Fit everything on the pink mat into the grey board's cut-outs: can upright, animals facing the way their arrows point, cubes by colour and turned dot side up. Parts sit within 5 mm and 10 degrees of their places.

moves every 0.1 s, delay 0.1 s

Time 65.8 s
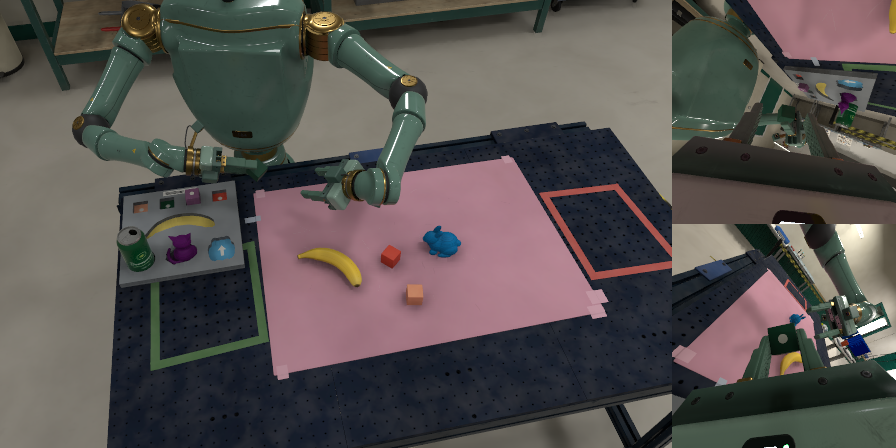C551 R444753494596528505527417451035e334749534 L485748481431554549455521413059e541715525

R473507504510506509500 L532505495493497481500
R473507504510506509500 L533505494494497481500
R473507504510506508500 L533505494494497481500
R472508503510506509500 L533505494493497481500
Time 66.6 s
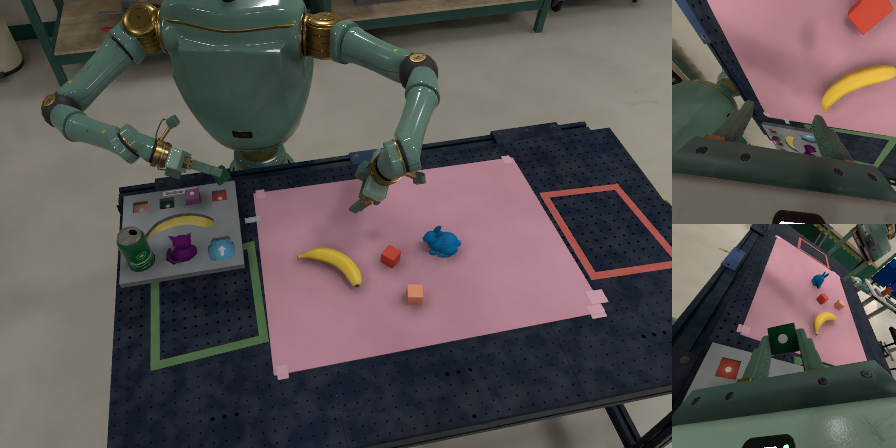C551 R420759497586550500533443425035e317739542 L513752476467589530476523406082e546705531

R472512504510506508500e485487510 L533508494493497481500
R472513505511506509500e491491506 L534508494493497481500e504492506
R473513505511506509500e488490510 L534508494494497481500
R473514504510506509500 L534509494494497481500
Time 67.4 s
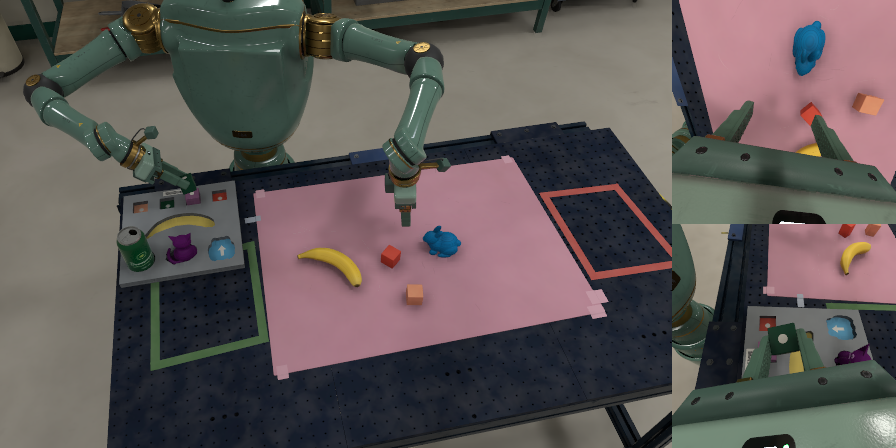C551 R397771501572569503526477406035e307732551 L542761471517598512496513401082e549703535

R472517504510506509500 L533511495494497481500
R474516504510506508500 L533511495494497482500
R478514504509505507500 L531511495494497482500
R483511504507504506500 L526510496495498485500
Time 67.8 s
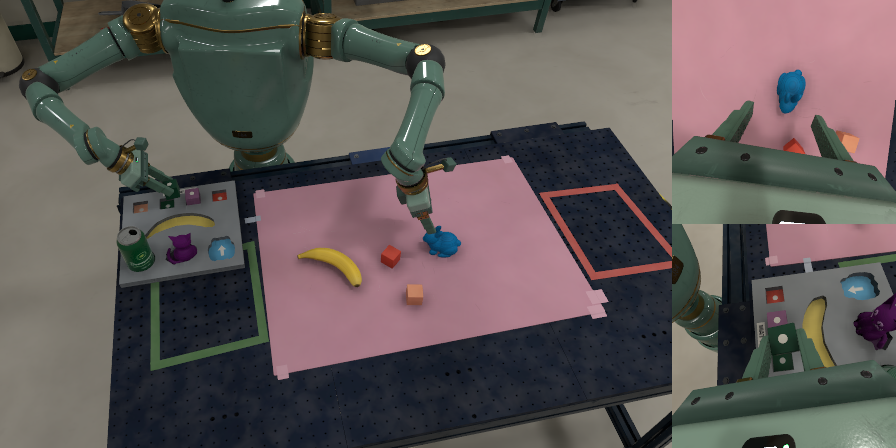C551 R385778503564576508520494402035e305731554 L556765468542591505504504400082e550705535

R488508503504502504500 L518507497496499489500
R492504501502501502500 L511504499498499494500
R497502501501501501500 L504501500
L501500500499500499500
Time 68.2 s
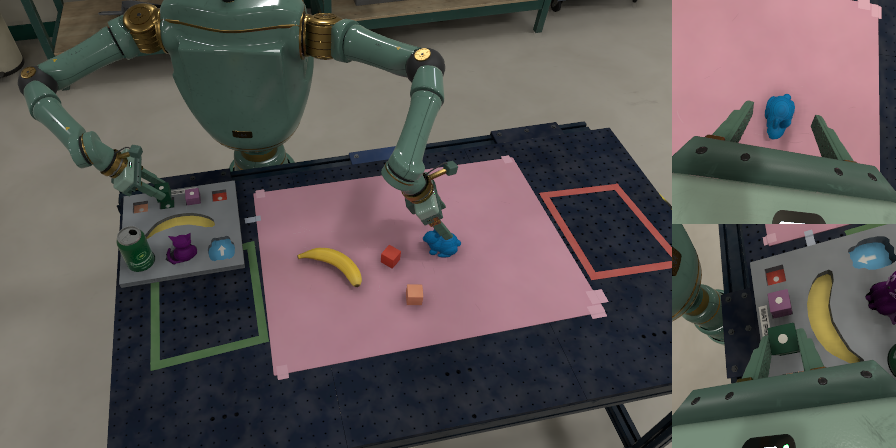C551 R381781504560579511517500401035e304730555 L563768467554584503506499400082e550706535

hold
hold
hold
R500501500 L501503501
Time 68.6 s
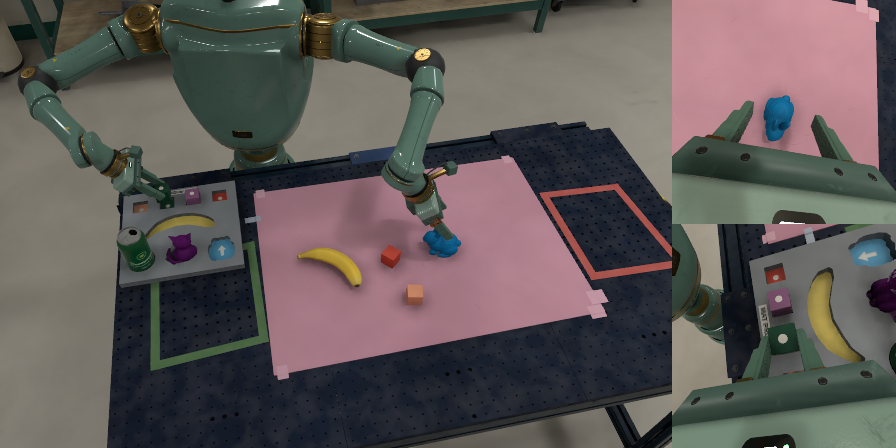C551 R381781504560579510516500401035e304730555 L563768467554584502506498400082e550707535

R501504500 L503508501
R501507501 L506516502
R502510501 L508523502500501500500
R501511501 L509528502
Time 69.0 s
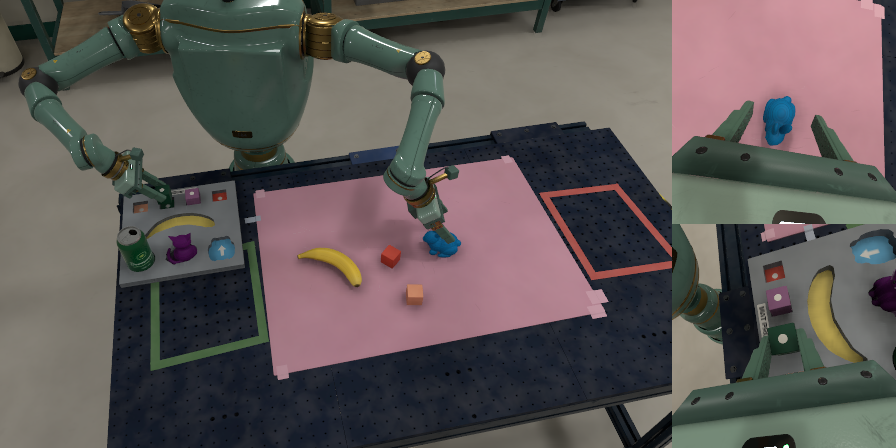C551 R381784504560579510516500401035e305732554 L565775468554584502505499400082e550710535

R501511500 L510529501
R501510500 L509527501
R500509500 L507523501
R500507501 L505516501
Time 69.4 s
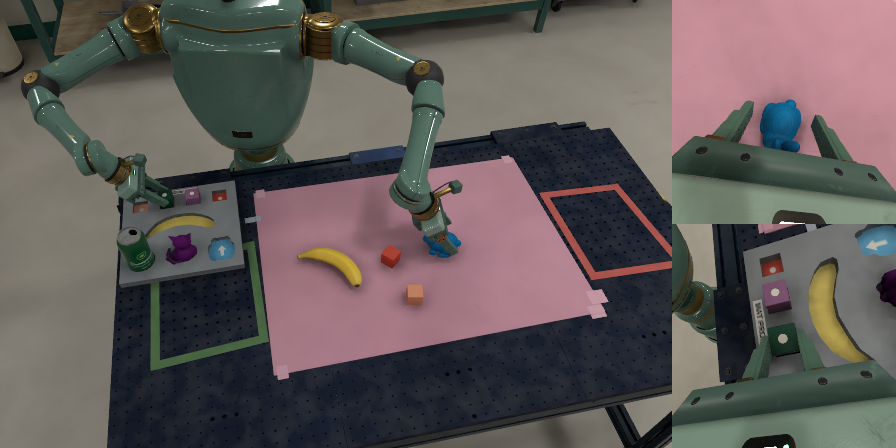C551 R381789504560579511517501401035e305734554 L569786468554584502505499400082e550715534

R500504500 L503508500
L501503500
hold
hold
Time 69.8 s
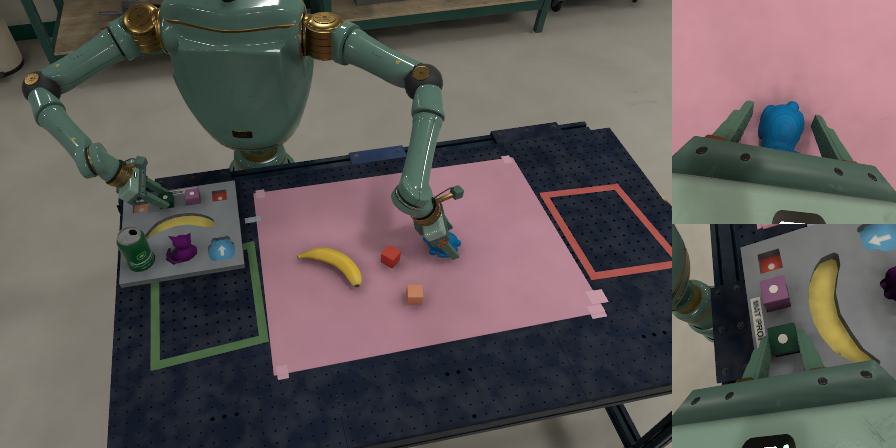C551 R381790504560579510517500401035e306734554 L569789468554584502505499400082e550717534

L499499500500500500460
L500499500500500500460
L500500500500500500465
hold
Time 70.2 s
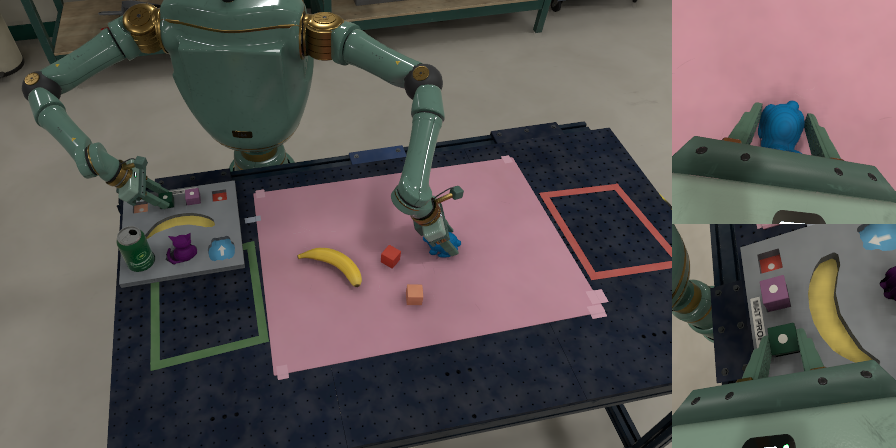C551 R381790504560579510517500401035e306734554 L569789468554584502505499400059e550717534

R500500501 L500500501
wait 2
R500500501500499500518
hold
R500500500500500500500
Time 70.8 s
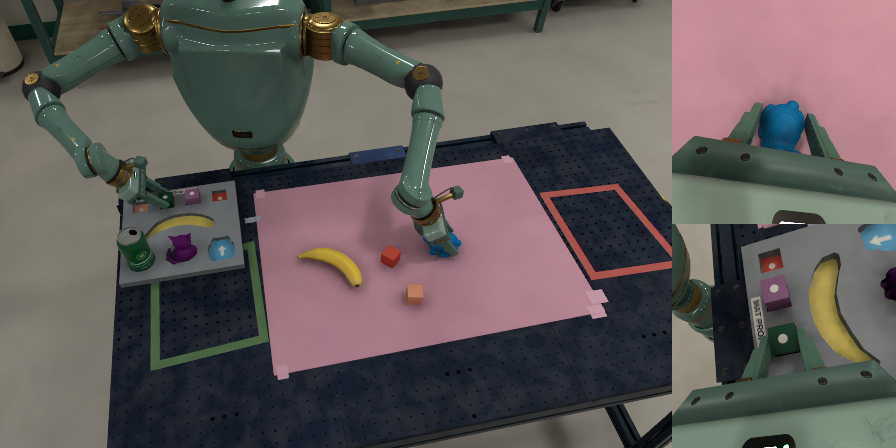C551 R381790504560579511517500402053e306734554 L569789468554584502505499400059e550717534

hold
R499496500 L500497501
R497491500 L500492501
R495483500 L500482500
R492476499 L500472500
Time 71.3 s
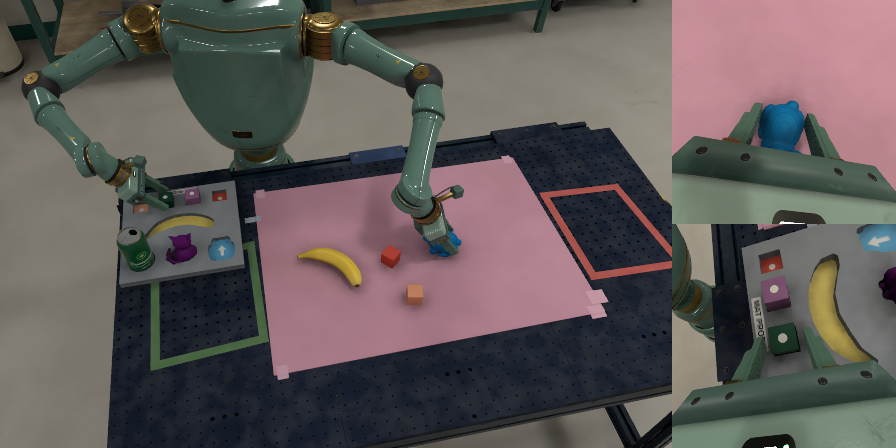C551 R381787504560579510517500401053e305732555 L569787468554584502505499400059e551715534

R491475499 L497466500500501500500
R493480500 L492466501500502500500
R496487500 L481470501500505500500
L467477502501509500500
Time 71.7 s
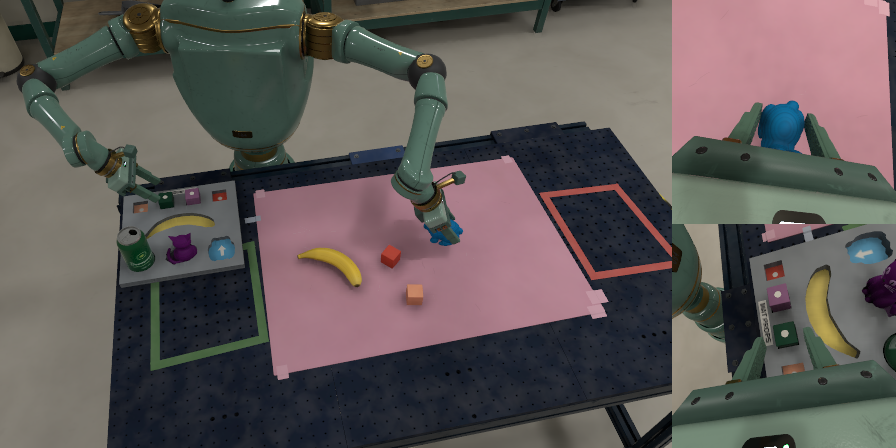C551 R378778503560579510517500401053e303729556 L567773468554584500502498400059e552709537

L456484503501512500500
L449488504500514500500
L445490504500516500500e495489495
L443492504500516500500e492489492
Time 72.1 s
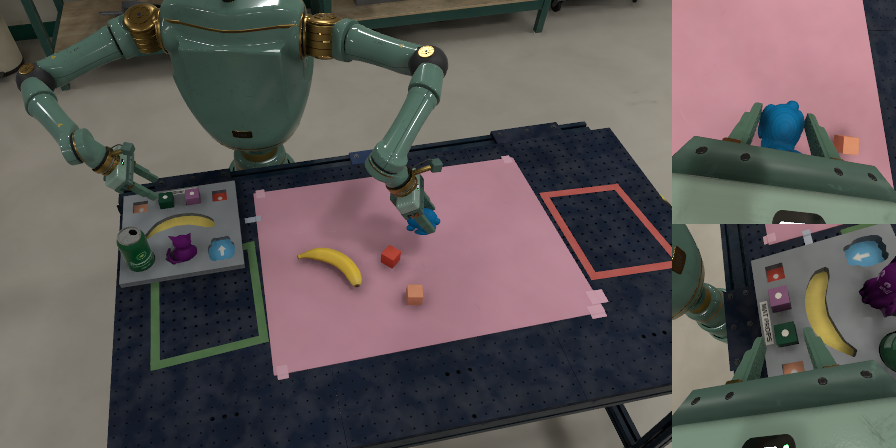C551 R377778503560579511517500401053e303729556 L548767469554584490484498401059e551705537

L442493504500516500500e489491490
L442495505501516501500e486493486
L442496504501516501500e483491484
L442497504500516501500e481494482
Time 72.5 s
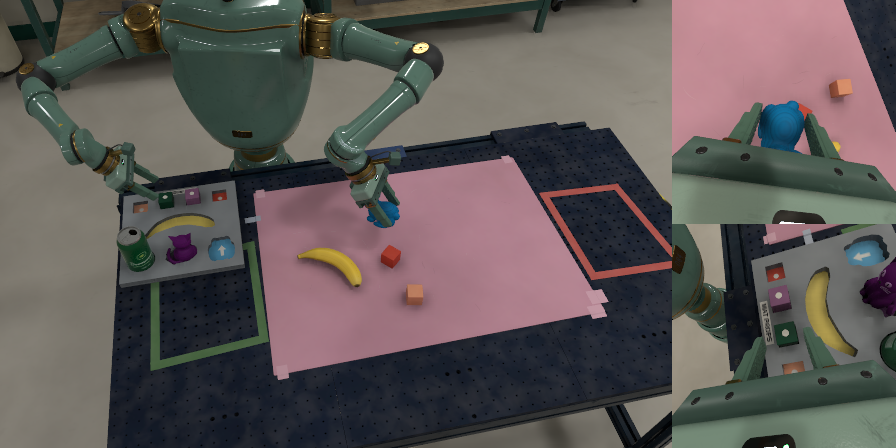C551 R377778503560579511517500401053e303729556 L524764471550584478462499408059e546701531

L442498505500516500500e479495481
L441499505500516501500e477497480
L441500504500517501500e474496480
L441502505501517501500
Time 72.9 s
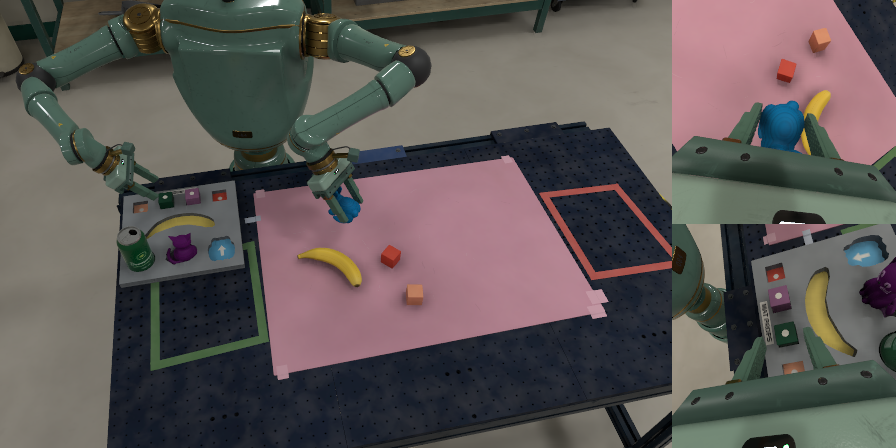C551 R377778503560579510517500401053e303729556 L500763472544583467441499419059e536699523

L441503505501517500500
L441504505500516500500
L441505505500516501500
L441505505500516501500
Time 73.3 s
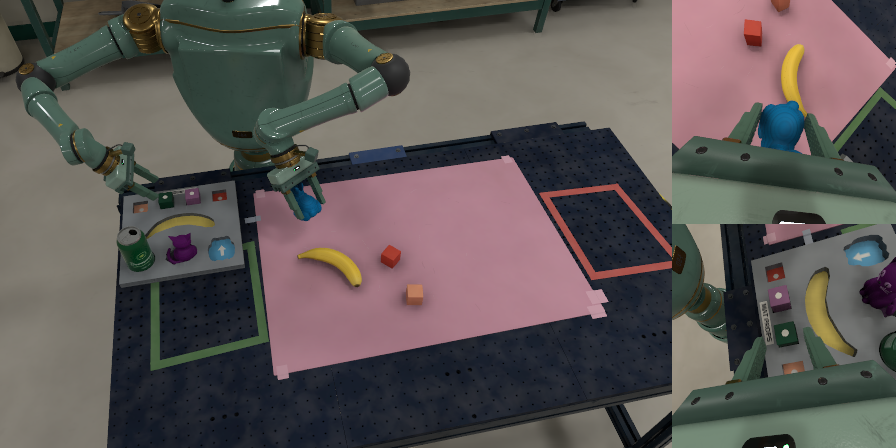C551 R377778503560579511517500401053e303729556 L476764474536583458424500435059e521699515

L441506505500517501500
L442508505500517501500
L442509505500516501500
L442510505500516501500
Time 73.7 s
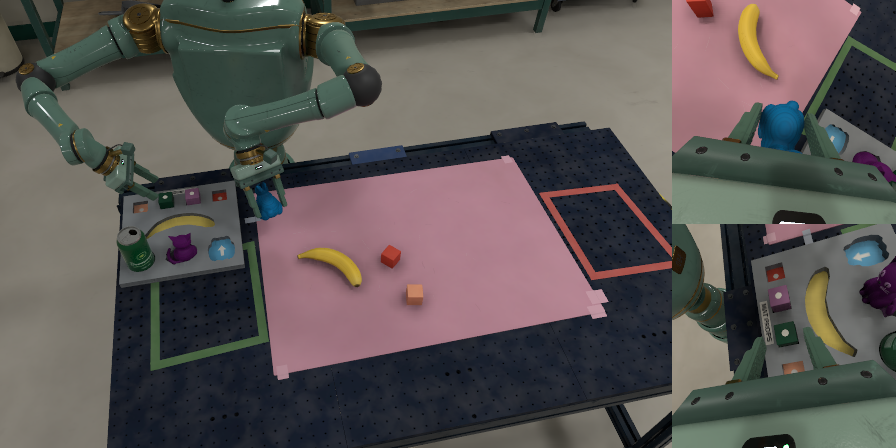C551 R377778503560579511517500401053e303729556 L451767476525584451411500455059e505701509

L443510506500516501500
L446511506500515501500
L455510505500513501500
L467507503500510501500
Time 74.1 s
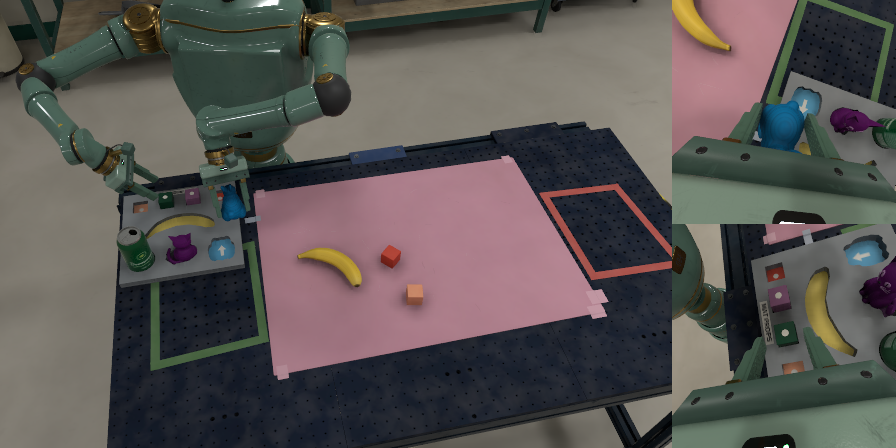C551 R377778503560579511517500401053e303729556 L428772478513584447403499475059e489706507

L481504502
L492501501500502500500
hold
hold
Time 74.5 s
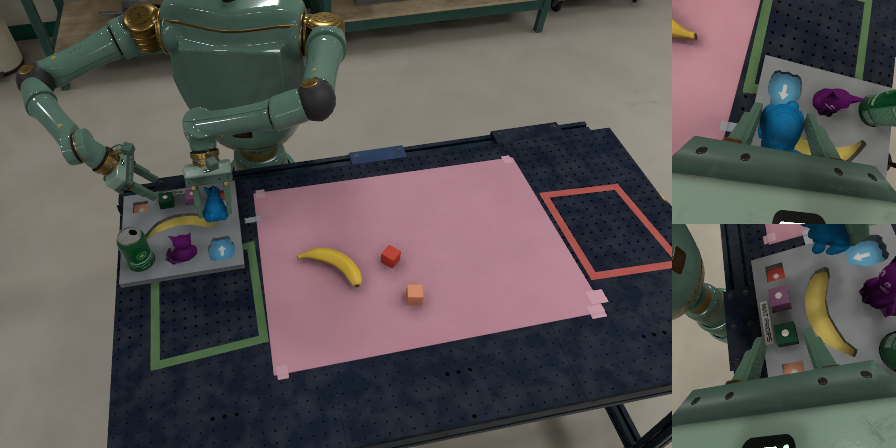C551 R377778503560579511517500401053e303729556 L421773479510584446402499481059e486707507

hold
L502501495
L503503487
L505506476
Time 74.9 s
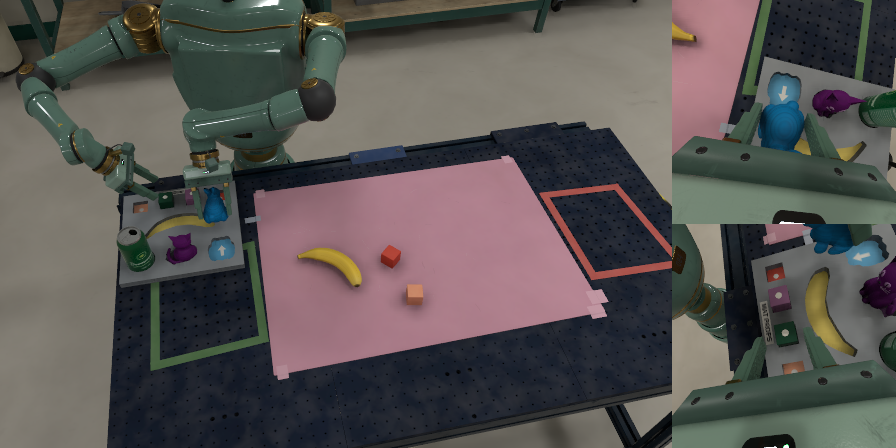C551 R377778503560579510517500401053e303729556 L422774476510584446402499481059e486708506

L506510469
L507514468499500501500
L507517470
L505517478
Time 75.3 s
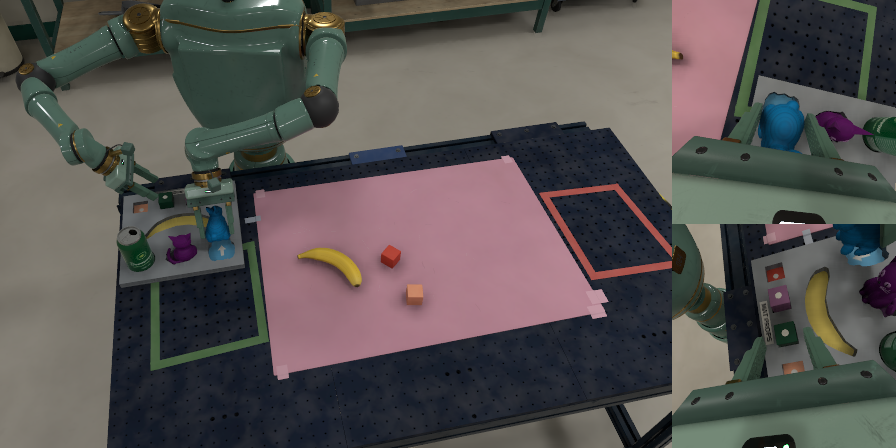C551 R377778503560579510517500401053e303729556 L425779463509584446402499481059e488713506

L503517488
R500499501 L501514495e497506500
L500512499e496501500
L500508500e496499500
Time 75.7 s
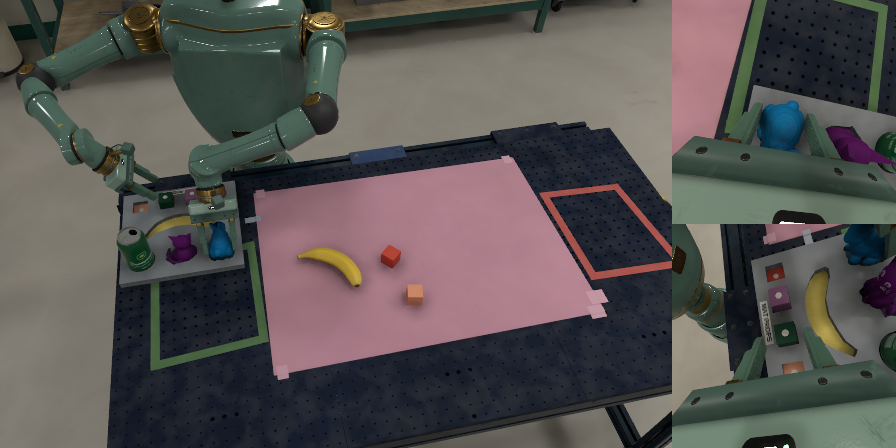C551 R377778503560579510517500401053e303729556 L425786460509583446402499481059e487716506

L500505501e497499500
Le498498500
L500500501
hold
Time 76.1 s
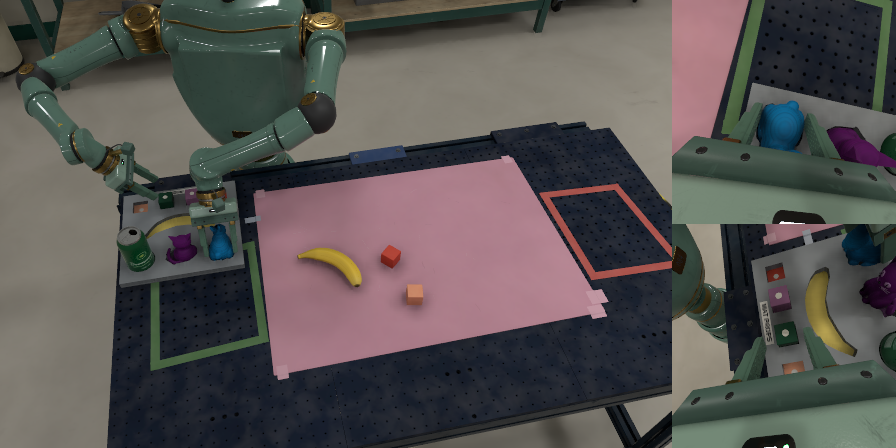C551 R377778503560579511517500401053e303729556 L425787460509583446402499481059e486716506

hold
L500500501500500500519
hold
hold
hold
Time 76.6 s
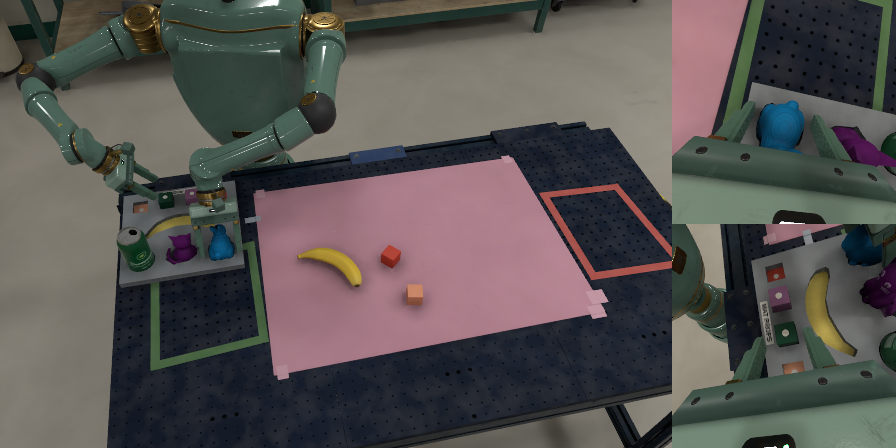C551 R377778503560579510517500401053e303729556 L425788460509584446402499481078e486716506

L500497501
L500492502
L500483505
L499474508
L499468510
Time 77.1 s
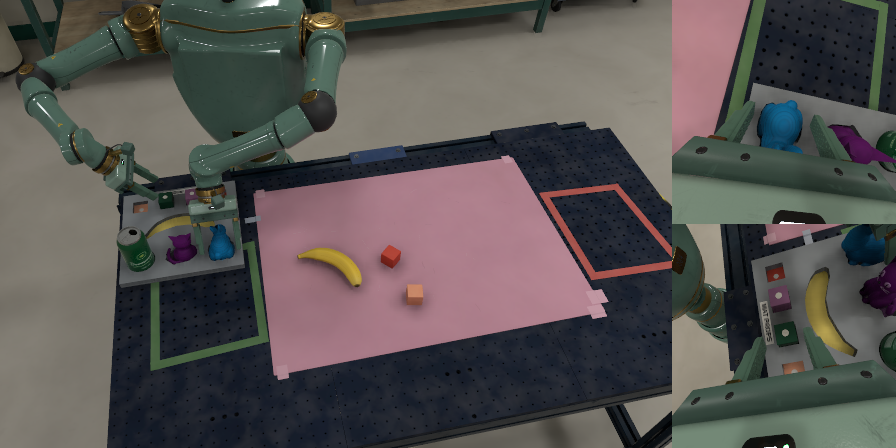C551 R377778503560579511517500401053e303729556 L425783461509583446402498481078e487712506

L500466511
L507467510499502500500
L518473507499504500500
L531480503499507500478
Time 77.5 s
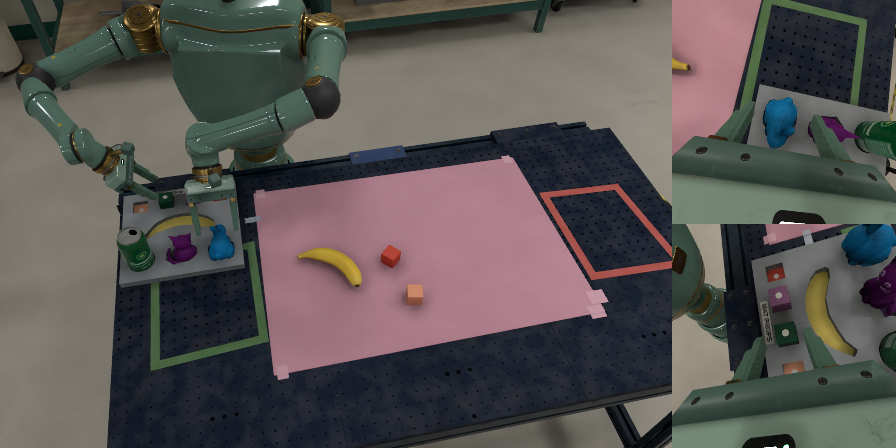C551 R377778503560579511517500401053e303729556 L426769465508583445401498484078e493702507

L543486499498509500500
L550491497497511501500
L553494496497511501500
L554496496497511500500
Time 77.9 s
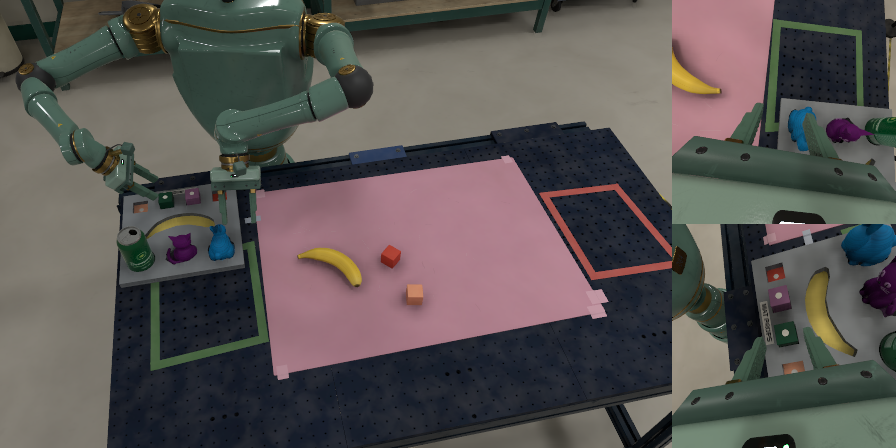C551 R377778503560579510517500401053e303729556 L445764465499581441400497498056e517701512

L554498497497511500500
L553500498497512500500e558508534
L554502497497512500500e553509538
L553503497497511500500e547511540
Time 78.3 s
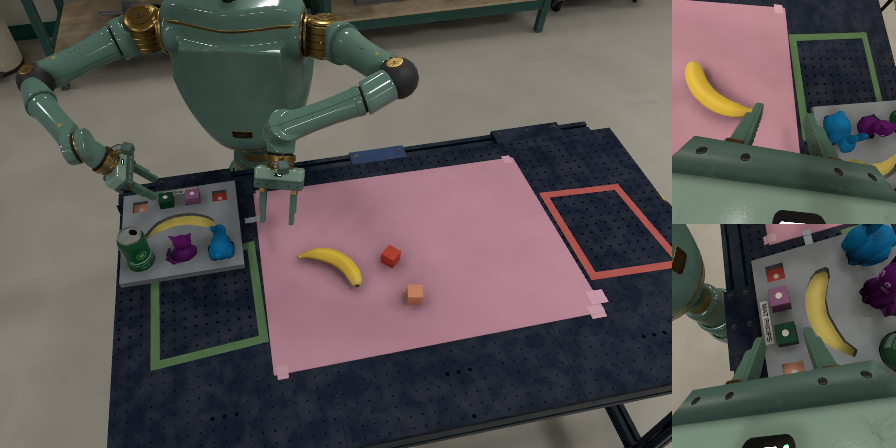C551 R377778503560579510517500401053e303729556 L467763463489578439401497515056e541704526

L553505497497511501500e541513542
L553507497498512501500
L554509497497512501500
L553511498497511500500
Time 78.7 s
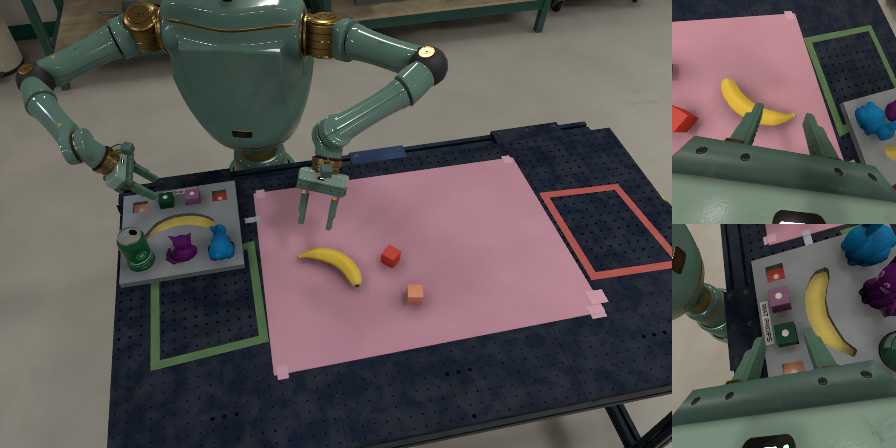C551 R377777503560579510517500401053e303728556 L490766462477576439405497532056e557710544

L552512497497511500500
L552513497497511500500
L551514498497511501500
L549516499497511501500
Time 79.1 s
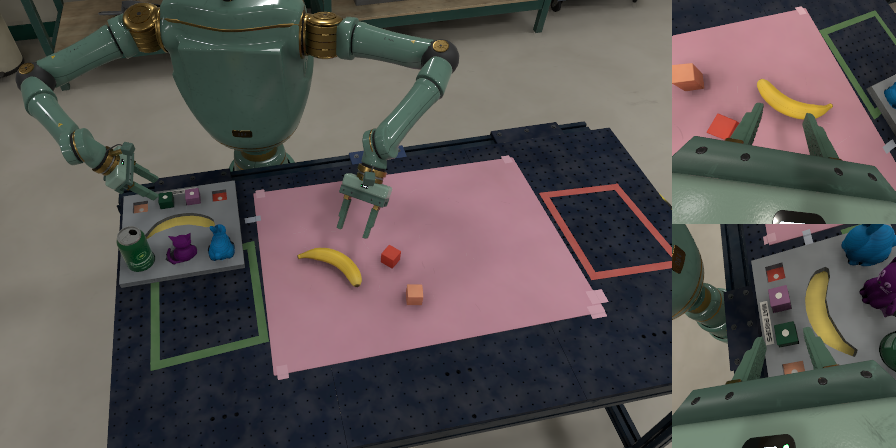C551 R377778503560579510517500401053e303728556 L511771461467573439411499546056e563714557

L547516498497511500500
L539514498498509500500
L527509499498506500500
L515505500499504500500
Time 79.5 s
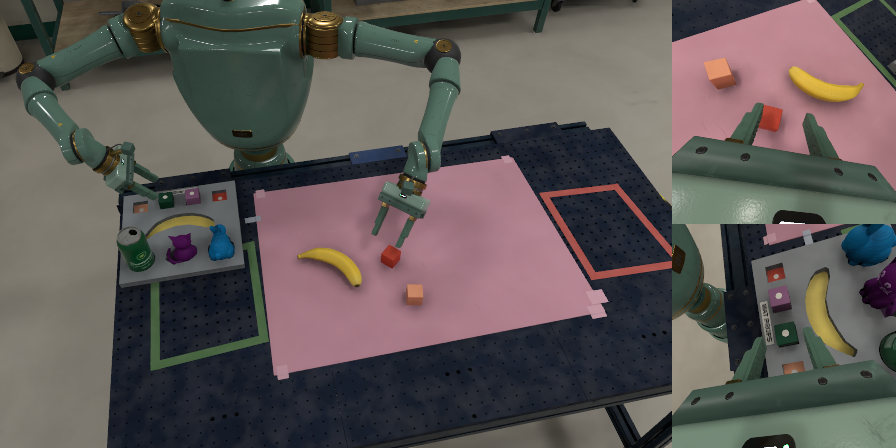C551 R377778503560579510517500401053e303728556 L530778460459570442418500558056e564717560

hold
hold
hold
hold
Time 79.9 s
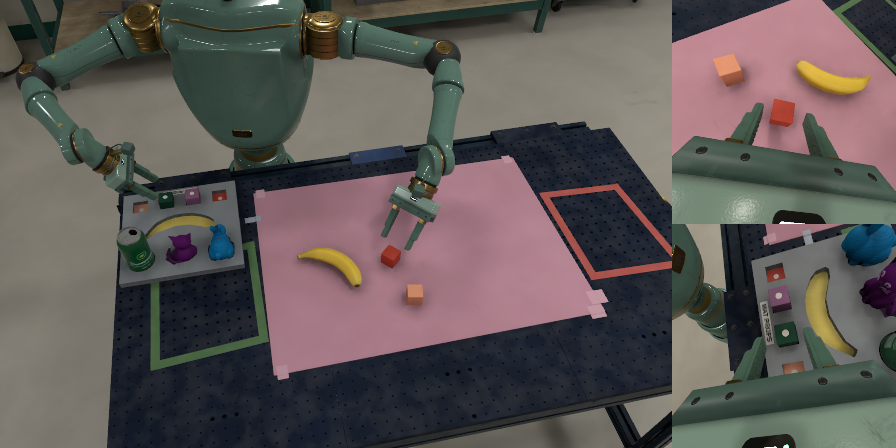C551 R377778503560579510517500401053e303728556 L532778460457570443420500560056e564717560

hold
L499504499
L498508498
L497515496
L495519494499501500500
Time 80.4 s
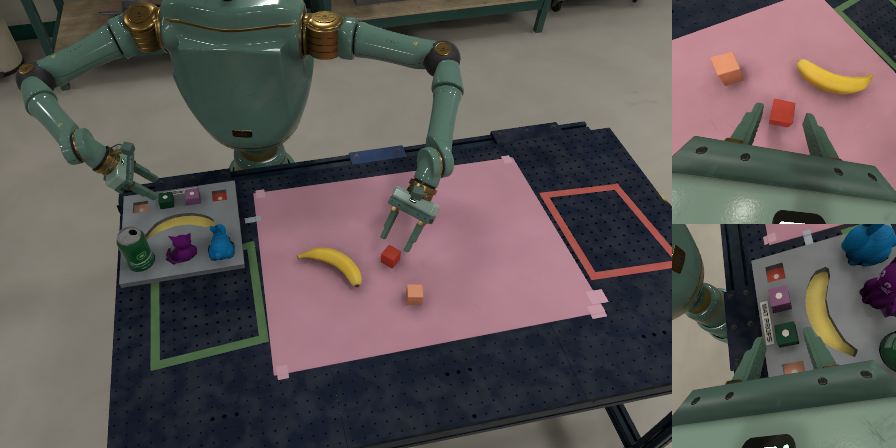C551 R377778503560579510517500401053e303728556 L532781459457570443420500560056e564718558

L495521494
L495519494
L497513496
L498508498
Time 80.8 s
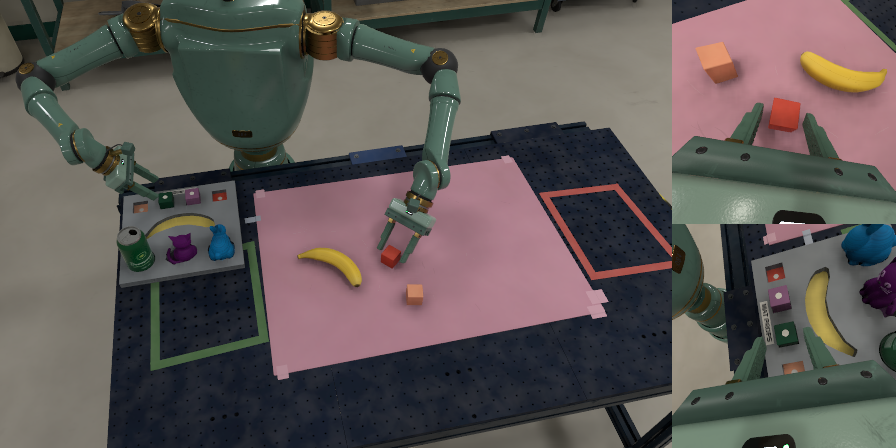C551 R377778503560579510517500401053e303728556 L529789456457570443421500561056e562720553

hold
hold
hold
L500499500500500500468
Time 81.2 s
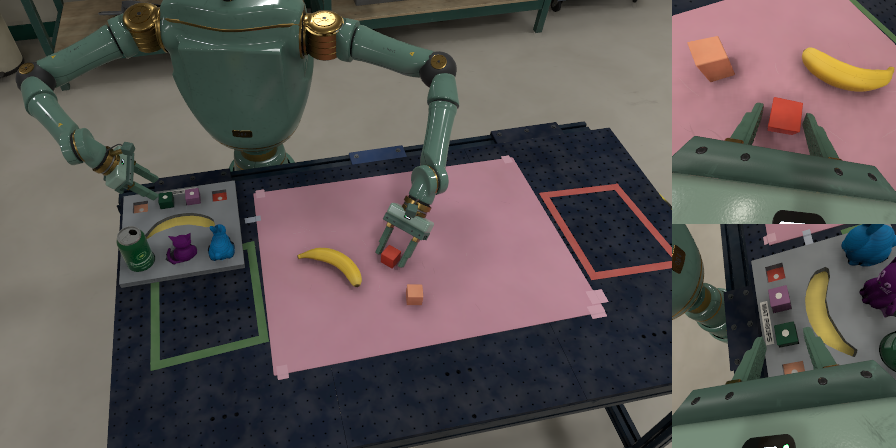C551 R377778503560579510517500401053e303728556 L529791456457570443420501561056e561721552

hold
hold
hold
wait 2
R501497499498499500500 L500495501
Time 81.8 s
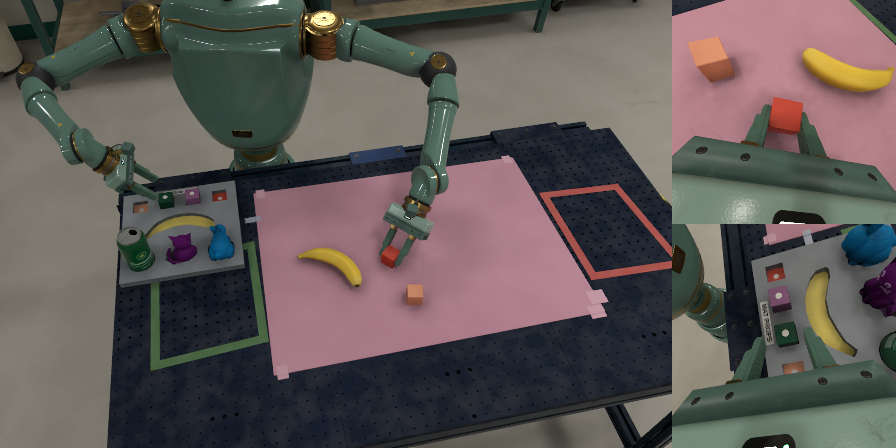C551 R377778503560579510517500401053e303728556 L529791456457570443420501561036e561721552

R503493498495498499500 L499488501
R505487496490496499500 L496479501502499500500
R506483495486494498500 L491472502504499501500e502486502
R506480493484493498500 L481468504508497502500
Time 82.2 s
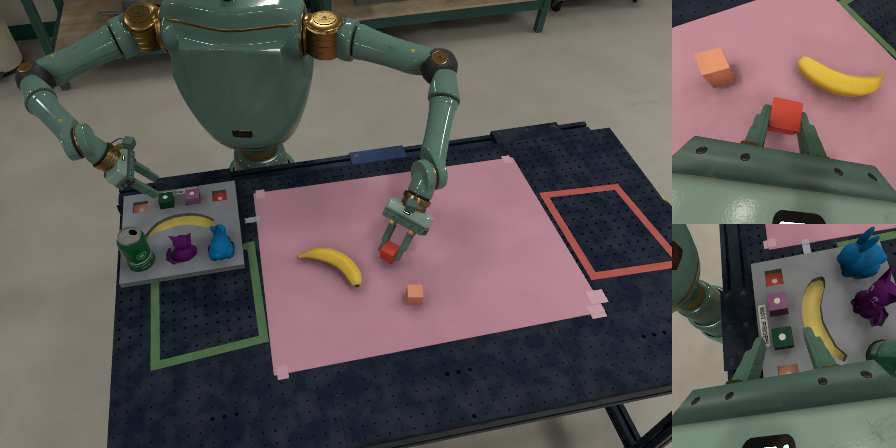C551 R379773501561579504522487403053e303727556 L527783456457571444420499560036e562717553

R507480492483492497500 L470469506512496503500
R508480493482492497500 L463471507515494503500
R508480493482492498500 L459472508517494504500
R508480493483492498500 L457472509518494504500
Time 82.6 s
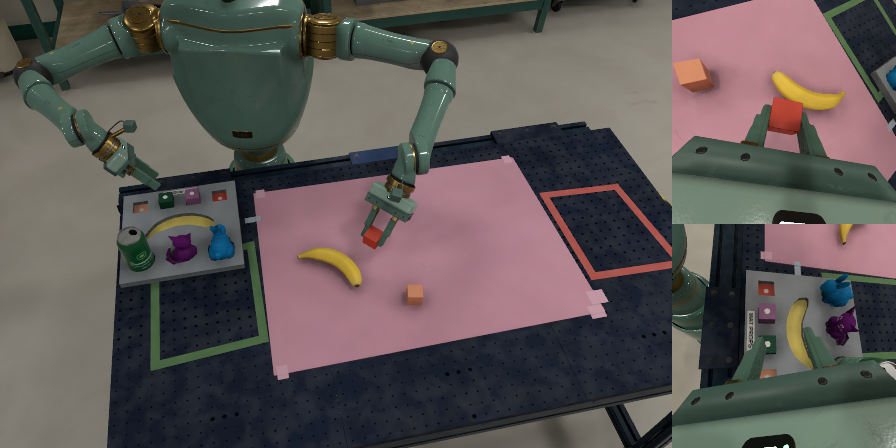C551 R382765498564577491533463413053e302726558 L513771459457579456416483552036e560711550

R508480493483492497507 L456474509518494504500
R508480493483492497500e498496503 L457475509517494504500
R507480493482492498500e498494502 L457476510517494505500
R508480493482492498500 L457476510517494505500e480479478
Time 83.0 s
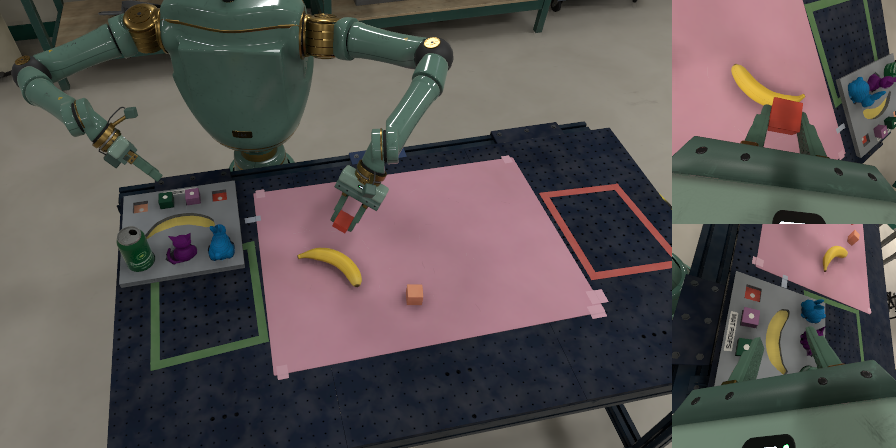C551 R386756494568571480541442430060e301724558 L495760463455585473413466537036e554703541

R508481494483492497500 L457478509518494504500
R508480494483492497500 L456477508518494504500
R508481494483492497500 L456480509517493504500
R509481494483492497500 L457480510517493505500
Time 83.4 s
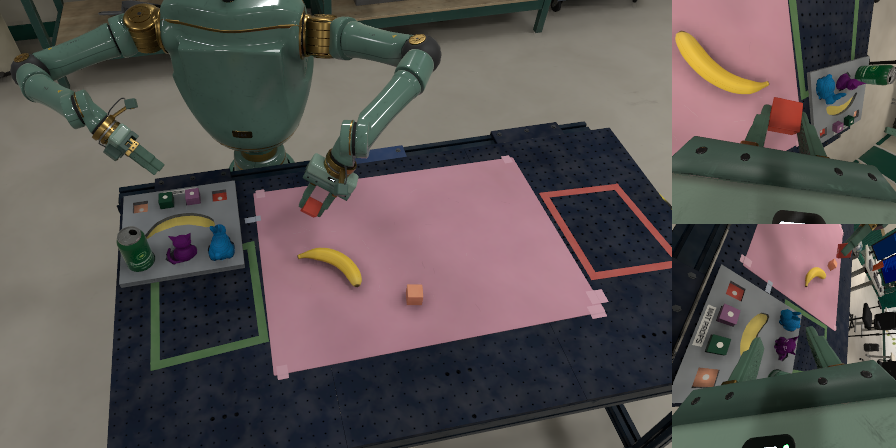C551 R389748491573563472546425452060e301724559 L477751466452587490413454518036e544695531

R509481494482492497500 L458481510517494505500
R508481494482492497500 L457482509517494505500
R508481494483493498500 L457483508517494504500
R508482494483493498500 L457484509517494504500
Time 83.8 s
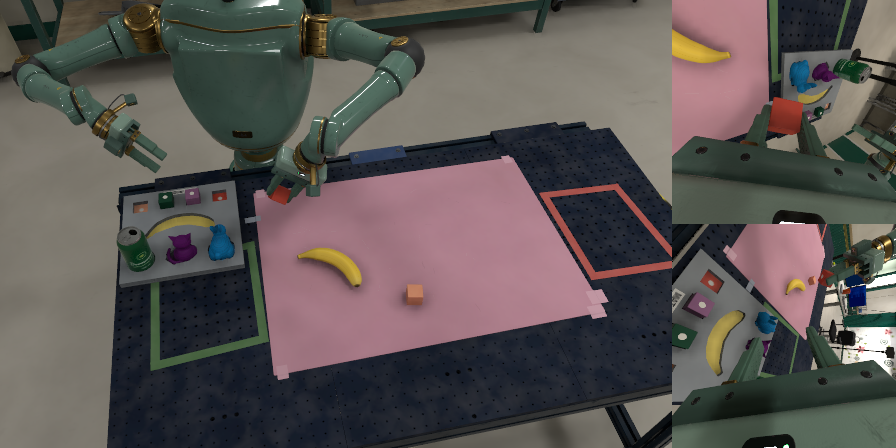C551 R393740489578552466547415478060e301725558 L459744470446584508416446498036e533692523

R508481494482492497500 L456485509517494505500e471496484
R508482495482492497500 L457486509517493505500
R508482495483492497500 L457487509517493505500
R510483495483492498500 L457487509517493505500
